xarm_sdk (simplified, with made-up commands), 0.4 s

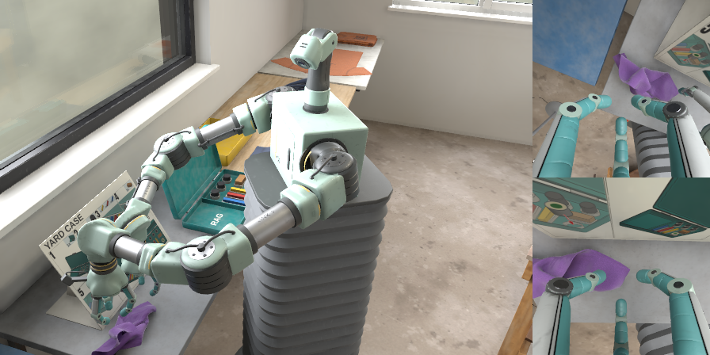R 522 13 69, -1 0 -100, -88 -48 1, 50, tips 0 -33 146, 29 16 146, -29 16 146. L 590 185 170, 0 0 -100, 38 -93 0, 34, tips 0 25 147, 21 -12 147, -21 -12 147. Base. Camera 470 1083 1079, -24 -82 -52, -97 26 4
right.set_servo_cartesian([522.4, 12.7, 69.2, 179.5, 0.5, -61.2])
right.set_gripper_position(301)
right.move_thumb(0.0, -33.2, 146.4)
right.move_index(28.9, 16.4, 146.4)
right.move_middle(-28.8, 16.4, 146.2)
left.set_servo_cartesian([590.2, 184.6, 169.7, 179.7, 0.0, 22.3])
left.set_gripper_position(201)
left.move_thumb(0.0, 25.0, 146.5)
left.move_index(21.2, -12.5, 146.6)
left.move_middle(-21.3, -12.4, 146.5)
base.move(0.0, 0.0, 0.0)

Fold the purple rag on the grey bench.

right.set_servo_cartesian([525.4, 15.6, 64.6, 180.0, 0.3, -60.9])
right.set_gripper_position(302)
right.move_thumb(0.0, -32.9, 146.3)
right.move_index(29.1, 16.4, 146.4)
right.move_middle(-28.1, 16.5, 146.2)
left.set_servo_cartesian([590.1, 183.9, 170.0, 179.7, 0.0, 22.3])
left.set_gripper_position(202)
left.move_thumb(0.0, 24.7, 146.1)
left.move_index(21.7, -12.4, 146.6)
left.move_middle(-21.7, -12.8, 146.5)
base.move(0.1, 0.0, 0.0)
